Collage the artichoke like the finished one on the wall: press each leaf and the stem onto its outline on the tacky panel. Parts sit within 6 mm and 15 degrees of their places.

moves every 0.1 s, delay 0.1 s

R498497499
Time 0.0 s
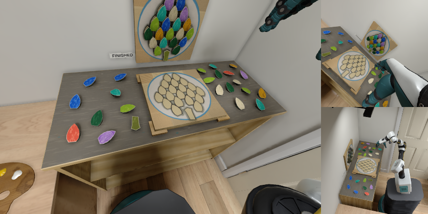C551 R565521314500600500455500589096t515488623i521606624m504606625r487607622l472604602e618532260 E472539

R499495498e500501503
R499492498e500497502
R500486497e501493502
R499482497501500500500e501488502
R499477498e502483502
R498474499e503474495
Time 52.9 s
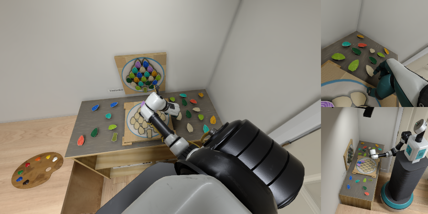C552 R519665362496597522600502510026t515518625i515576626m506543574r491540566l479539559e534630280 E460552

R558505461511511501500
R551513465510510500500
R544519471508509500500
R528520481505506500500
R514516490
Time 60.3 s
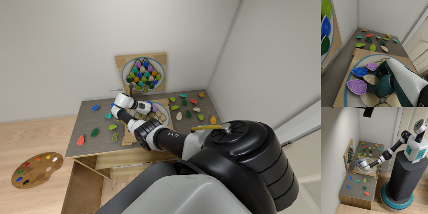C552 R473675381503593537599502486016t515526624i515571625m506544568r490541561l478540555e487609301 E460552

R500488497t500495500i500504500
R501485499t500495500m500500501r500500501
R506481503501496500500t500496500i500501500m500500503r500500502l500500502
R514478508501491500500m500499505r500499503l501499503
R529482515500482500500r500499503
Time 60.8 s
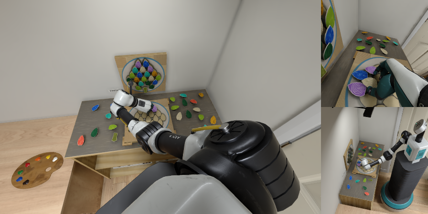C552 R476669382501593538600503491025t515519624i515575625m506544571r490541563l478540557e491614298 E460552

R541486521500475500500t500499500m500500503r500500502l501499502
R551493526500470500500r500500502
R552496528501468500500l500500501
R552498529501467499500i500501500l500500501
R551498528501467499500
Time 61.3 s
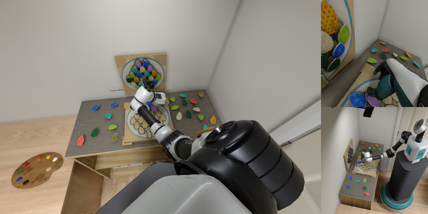C552 R497666394483593534592503538026t515519624i515575625m506544574r490540566l479539559e517624296 E460552

R551497528500467500500
R551497528500467500500
R552497529500466500500
R552499529500467500500
R549501528500469500500
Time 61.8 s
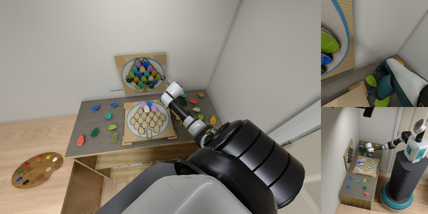C552 R521666408468593519558503581026t515519624i515576625m506544574r490540566l479539560e551618302 E460552

R546504527500470500500
R540508524501474500500
R534512520501479501500
R526515514500484500500
R516514509500490500500
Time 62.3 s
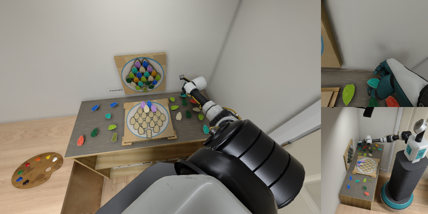C552 R539671419462593505521503598026t515519624i515576625m506544574r490540566l479539560e558606313 E460552

R508512503501495500500
R502507500501498500500
R500502498
hold
hold
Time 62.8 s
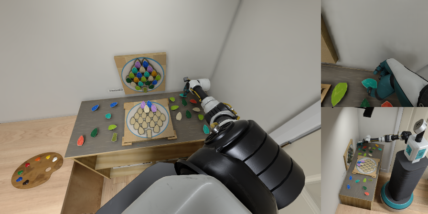C552 R542675420462592504516502599026t515519624i515576625m506544574r490540566l479539560e554605316 E460552

hold
hold
hold
R498497497
hold
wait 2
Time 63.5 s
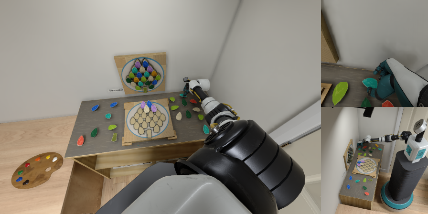C552 R541675420462592504516502599026t515519624i515576625m506544574r490540566l479539560e555605316 E460552

R500506498
R501514498499501499500
R501518498
R500513499
R499507498
hold
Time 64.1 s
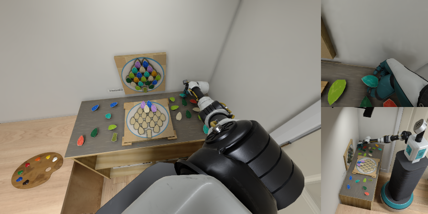C552 R542681420463593503517503599026t515519624i515575625m506544574r490540566l479539560e548604320 E460552

hold
R499499497500500500500
hold
hold
Rt500505500i500496500
hold
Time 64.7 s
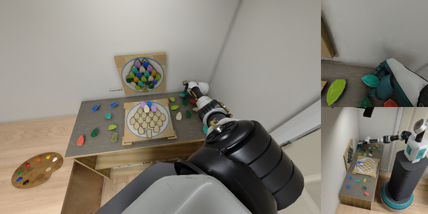C552 R542682420463593504517502599025t515519624i515575625m506544574r490540566l479539560e547604320 E460552

hold
Rt500503500i500496500
hold
Ri500498500
Rt500503499i500496499m500500498r500500498l500500498
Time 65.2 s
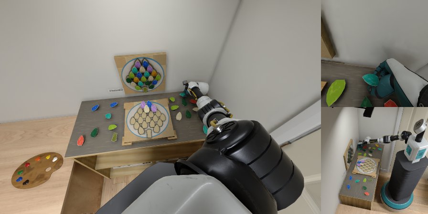C552 R542681420463593504517502599020t515523624i515573625m506544574r490540566l479539560e547604320 E460552

Rm500500497r500500497l501500497
R499494496t500504499i500495499m500500497
R500484496m500500497r500500497l501501497
R498473495500502499500t500503500m500500497
R494464492500505498500r500501498
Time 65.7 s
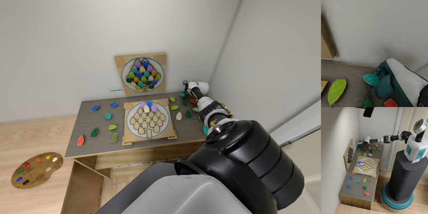C552 R542679420463593504517503598018t515524624i515571625m506544570r490540562l479540556e553606316 E460552

R487463487499508497500i501497500l500500499
R479469482499514495500
R472479477498519494500
R466487472498524493500
R462491469497528491500
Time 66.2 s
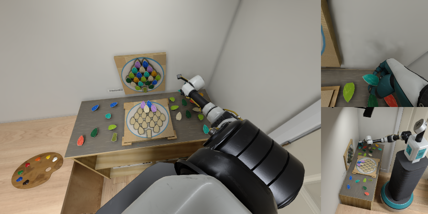C552 R533665413472596509538502593018t515525624i516571625m506544568r490541561l479540555e559612306 E460552

R460495467495530491500t500504499i500496499
R459496468494529491500
R465497473494524493500m500500499
R473498480495517495500r500501499
R485499489497510497500
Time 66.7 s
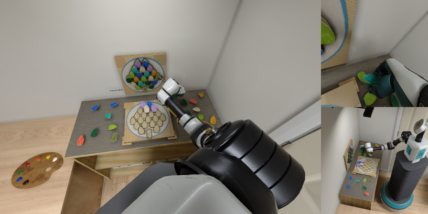C552 R518663399490599511574500567017t515525624i515571625m506544568r490541561l479540555e535621302 E460552

R493499494t500503500i500497500
hold
hold
hold
hold
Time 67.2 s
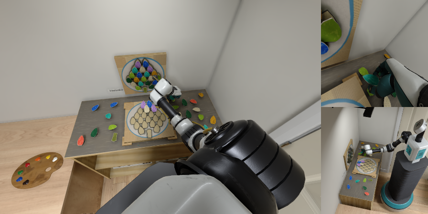C552 R515663397492599510578500562016t515526624i515570625m506544567r490542560l479540554e531622302 E460552

Rt500503499i500496499m500500501r500500501
R500499500
hold
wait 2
B501501500
B505507500
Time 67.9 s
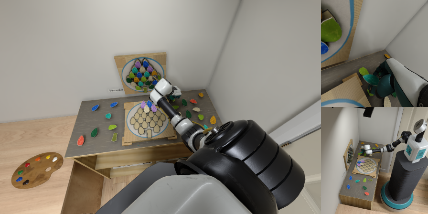C552 R515664397492599509578500562016t515526624i515570625m507544568r490542561l479540554e531622302 E460552

B512518500
B520530500
R494498499 B527541501
B531548501
B534552501
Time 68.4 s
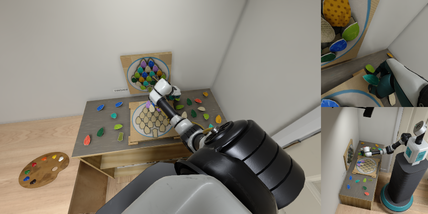C552 R513663396492599510578500562016t515526624i515570625m507544568r490542561l479540554e525622301 E460552

B534551501
B532547501
B527540500
B520531500
B513520500
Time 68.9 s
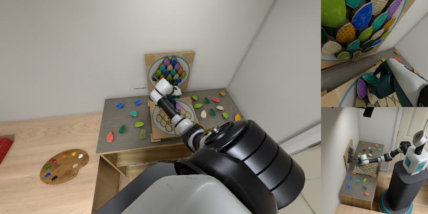C552 R517664397493599509578500562015t515526624i515570625m507544568r490542561l479540554e532621302 E460552

R502498498
hold
hold
hold
hold
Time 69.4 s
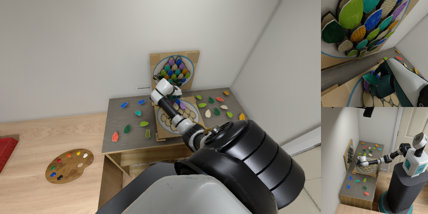C552 R516664397492599509578500562015t515526624i515570625m507544568r490542561l479540554e531621302 E460552

hold
hold
hold
hold
hold
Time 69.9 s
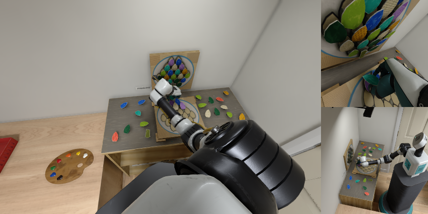C552 R515664397492599509578500562015t515526624i515570625m507544568r490542561l479540554e532622302 E460552

hold
R499498497501504501500t499503500i501497500
R498498494502509501500
R497499491503516502500
R496500488505523503500
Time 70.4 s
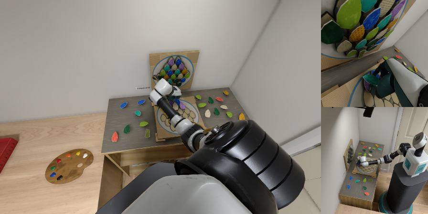C552 R515664396492599512583500556015t514526624i515570625m506544568r490542561l479540554e530622301 E460552

R495500486506527504500
R495500485507529503500
R495500485507530502500
R495500485508530502500
R494502485508530501500
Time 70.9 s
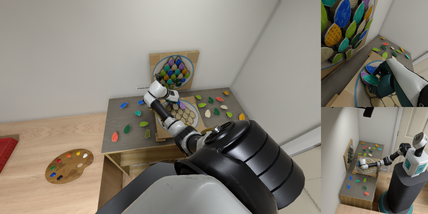C552 R513665390496597525599501513015t514526624i515570625m506544568r490542561l479540554e521622300 E460552

R494503485508529501500
R494506486507527500500
R495507489505522499500
R497507493503514499500
R499505496502507500500
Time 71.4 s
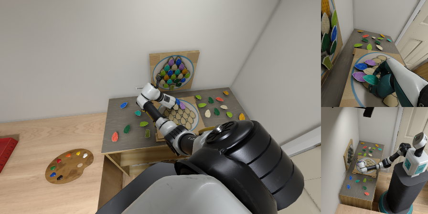C552 R511667385509593536596502471015t514526624i515570625m506544568r490542561l479540554e513621302 E460552

R500503498
Rt501503499i500496499
hold
hold
R499505499
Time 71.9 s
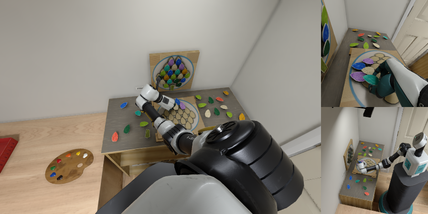C552 R511669384510593536595503467015t515526624i515569625m506544568r490542561l479540554e512620302 E460552

R499513499
R499517499
R499514499
R499507499
hold
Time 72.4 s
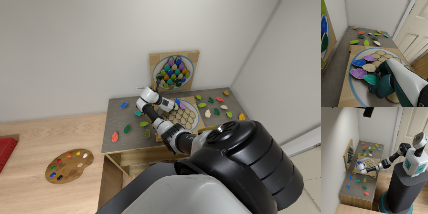C552 R511675385510593536595503467015t515527624i515569625m506544568r490542561l479540554e511620302 E460552

hold
hold
Rt500502500i500498500
R500497499t500499500i500500501
R500494498t500498500i500502500
R500491498t500496500i500504500
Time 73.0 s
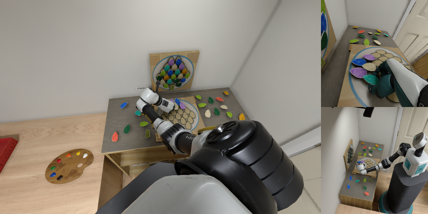C552 R511675385510593536595503468016t514525624i515570626m506544568r490542561l479540554e511620302 E460552

R500488498t500496500i500504499
R500485499500499500500t500496500i500503500m500500501l500500501
R504481499499496500500t500496500m500500503r500500502l500500502
R510478501497491500500i500501500m500500504l500499503
R520481503495483501500i500501500m500500504
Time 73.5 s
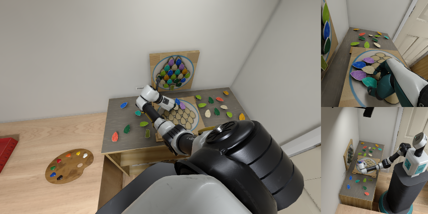C552 R512668385508593535596502473024t514520624i515574625m506544571r490542562l478540556e515621301 E460552

R528487504493475501500t501499500m500500503r500500502l501499502
R534492505491470500500l501500502
R535495507491467499500r500500502
R535497507491467498500r500499501
R534498507491467497500m500500501r500499501l500500501
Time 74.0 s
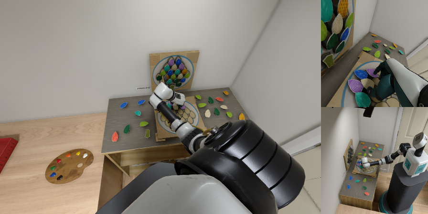C552 R527665387494597522598502520025t515519624i515575625m506544574r490541565l479539559e537623298 E460552

R534498507491467496500
R533498507492467496500r500499501
R533498506493468495500
R533497506493468494500
R533498506494467493500
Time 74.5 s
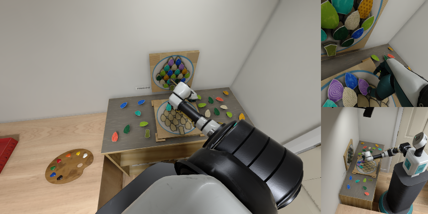C552 R543665390494600504573501568025t515519624i515575625m506544574r490540566l479539560e563614297 E460552

R532498507494467492500
R532498506495467492500
R532498506497468491500
R533501505498468491500
R532506505499468491500
